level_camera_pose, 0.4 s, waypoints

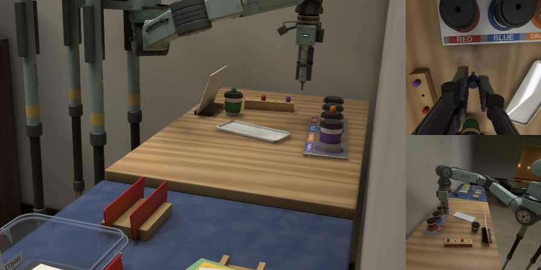R 302 298 1547, -1 100 1, -29 1 -96, 13. Base. Camera 445, 1 30 95, 100 -3 0
R575575637499600501471501404013 B500500500

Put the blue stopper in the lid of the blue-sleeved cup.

R590573619500600500471500404008
